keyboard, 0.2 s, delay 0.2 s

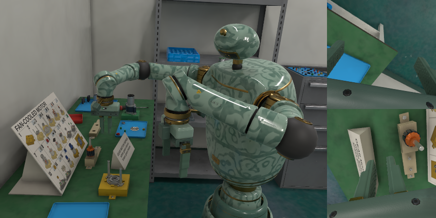R -218 509 1138, 0 100 0, -100 0 -1, 18. L 48 403 712, 0 100 0, 35 0 -94, 110. Base. Camera 672, 2 33 94, 100 -5 0

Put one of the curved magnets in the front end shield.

R> a20 w54 z3
